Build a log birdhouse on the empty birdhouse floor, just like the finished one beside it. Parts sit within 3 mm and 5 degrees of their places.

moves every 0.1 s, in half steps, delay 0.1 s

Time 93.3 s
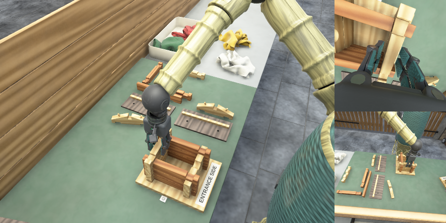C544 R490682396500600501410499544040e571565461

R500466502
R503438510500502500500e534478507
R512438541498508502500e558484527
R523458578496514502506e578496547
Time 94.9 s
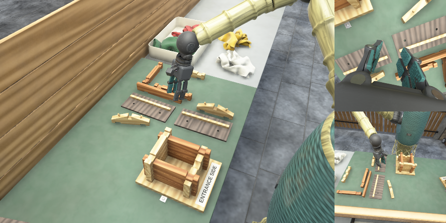C544 R509676465480598490458500591046e629576490

R527518605497532510500e565532516
R527520603499532510500e559530511
R527520605499532510500e555530509
R527520603499532510500e551530509
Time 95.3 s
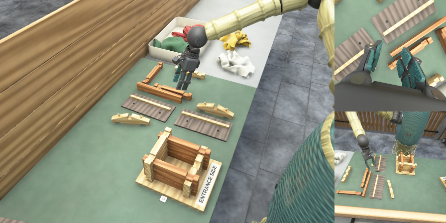C544 R515680488471595494481500598046e644584493

R527520605501532510500e548528506
R527522603501532512500e540528506
R527520603501532512500e538524503
R527520603503534510500e532522503
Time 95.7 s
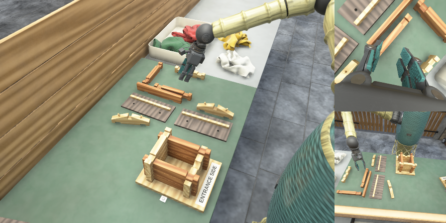C544 R521685511462593501505501600046e654591495

R527522605505534510500e526526504
R525522603505532510500
R525522599503530510500
R524522593503530508500
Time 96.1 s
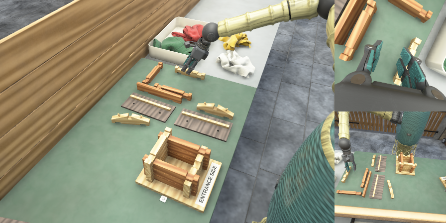C544 R527690534457589513529500596046e660596496

R519522574505524507500e504512502
R511518551505518507500
R506512525
hold
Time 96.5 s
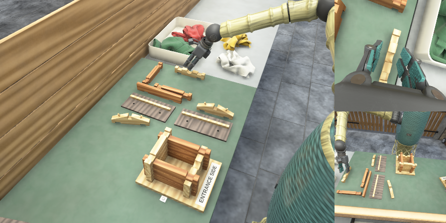C544 R531695549455587521544501590046e661599496

hold
hold
R502518502500502500500
R502540504498502500500
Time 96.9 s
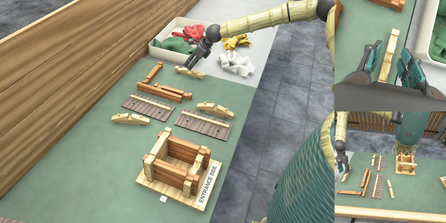C544 R531695549455587522544500590046e661599496

R502552502
R500548500
R500534498
R498518498500500500460e496512504
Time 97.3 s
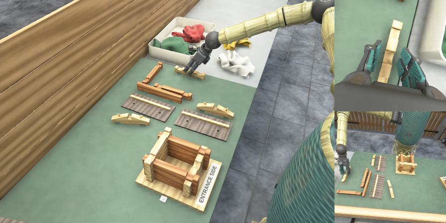C544 R532706550455587521545501589046e658601497

R498508498500500500460
R500502498500500500460
R500498498500500500470
hold
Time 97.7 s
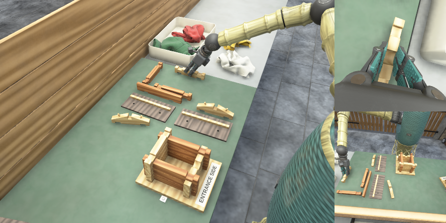C544 R531708550455587521545501589024e657603498

hold
R500494498
R501472494498498496500
R501450484497496490500
R505438464490490475500
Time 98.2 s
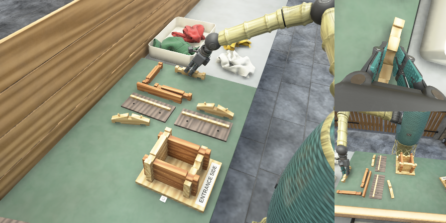C544 R532706549456587520544501590024e657602498

R509438447484482458500
R508440436480478450500e438452492
R508446432481476446500e422452491
R512450429483476444500e409448488
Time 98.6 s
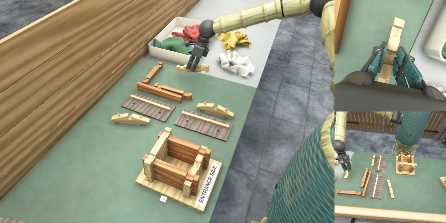C544 R533693540478597508534500594024e651593496

R512452429485478442500e401446481
R511454427487478441500e396450477
R511456425489478441500
R511462425491478441500
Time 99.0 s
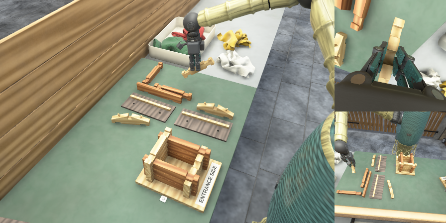C544 R536683525518598497518500598024e632582492

R513470423495476441500
R513488421497476442500e391478466
R513506425499478442500e386494468
R511534445503480444500e380516469
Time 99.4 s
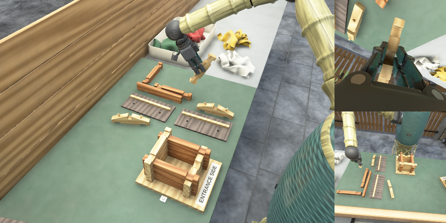C544 R539677508556583500501500600024e610574485

R507552465505480448500
R504552480504484458500e387528464
R501540492503488470500e405516461
R500520496503492484500e444506473
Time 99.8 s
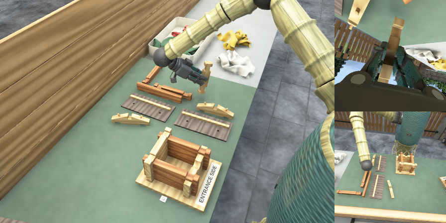C544 R540687500582556511487500599024e586578478

Re481502490
R502498500500500500500
hold
R498502498
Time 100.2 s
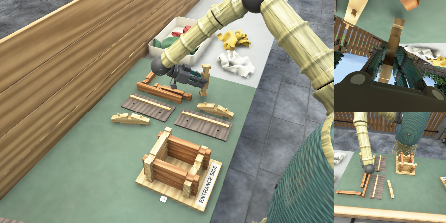C544 R541689500585550514483500599024e579579475

R496516498500502498500e477502486
R496528498e458504476
R496528500500500498500e467508483
R498518500
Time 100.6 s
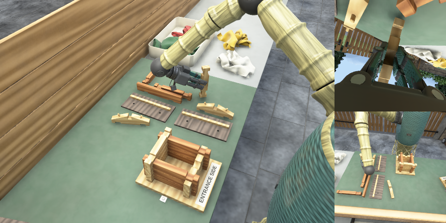C544 R540693500586549513485500599024e574580472

R502510500500500500500
R502506500500500500538
hold
hold
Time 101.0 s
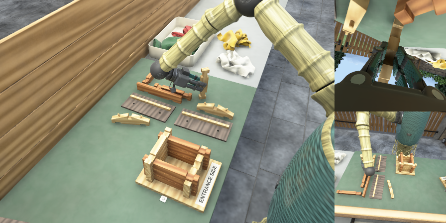C544 R540695499586549513484500599027e572581472

R500498500
R500496498500500502500
R502492498499500514500
R506486501495500528500
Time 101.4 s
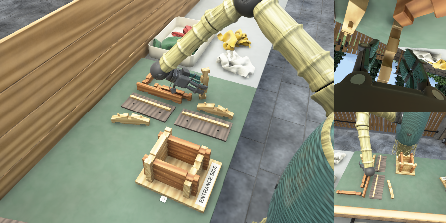C544 R540695500586549513484500599062e572581472

R510480501492500541500
R510476499491500551500
R510476499491500557500e645454539
R510478499491500557500e659470540
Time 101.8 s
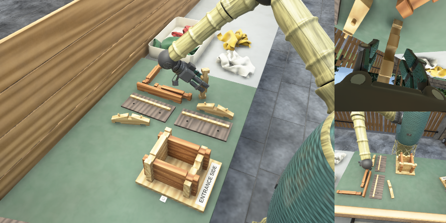C544 R541692500569571511484500599062e590571477

R508482501491500557500e659488537
R508486501491500557500e662502533
R506488499489500557500e666520531
R508490499489500557500e666538527
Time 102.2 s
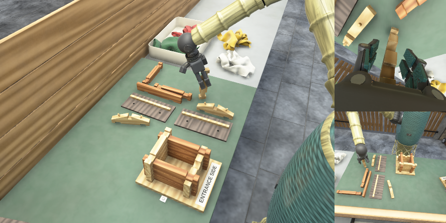C544 R543688500533594506483500599062e624568484

R508496501491502557500e663554523
R508500501491502555500
R506504501489500553500e642576511
R506508501489500553500
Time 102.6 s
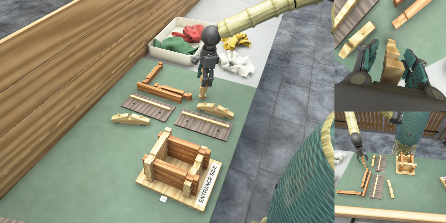C544 R545686500492600499484500599062e658578489

R506510501491500553500
R508512501491500551500
R506514501492500549500
R506516499492500549500
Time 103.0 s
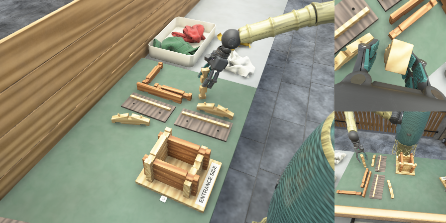C544 R546688501454589492484500599062e686600489

R506516499492500547500
R506512499492500539500
R504510500496500526500
R500504500499500512500
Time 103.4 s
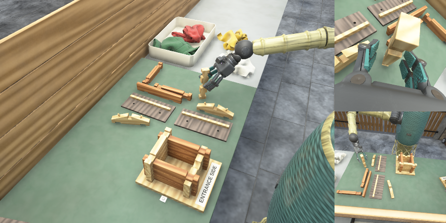C544 R548691501428568488483500599062e704627485

hold
hold
R498498496
hold
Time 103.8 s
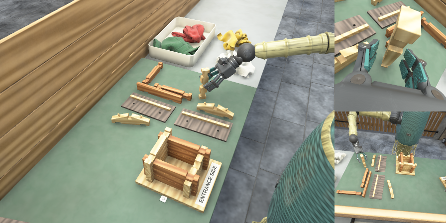C544 R548692501424564487483500599062e706630484

hold
hold
R500500502500500500460
R498498500500500500460
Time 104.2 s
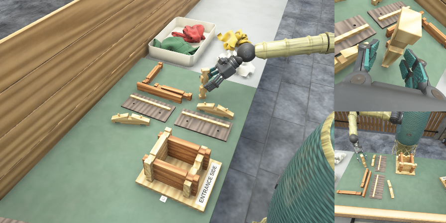C544 R548692501424564487483500599062e707630483

R498498498500500500460
R498500496500500500464
R500500498
hold
